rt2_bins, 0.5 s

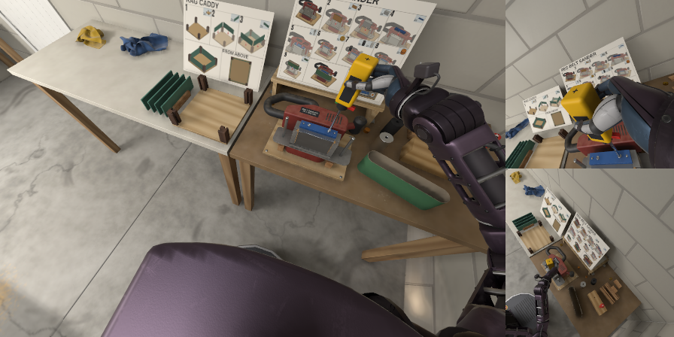R 558 -79 344, 32 87 -37, 94 -35 0, 37, tips 14 12 105, 18 61 105, 4 61 105, -10 62 102, -23 66 92. Base. Head 19 61. Camera 112 18 626, 46 15 -88, 32 -95 0

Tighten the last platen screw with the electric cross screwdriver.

0 128 128 126 128 128 128 187 127 129 127 128 127 128 128 128 128 128 128 128 128 128 128 128 128 128 128 128
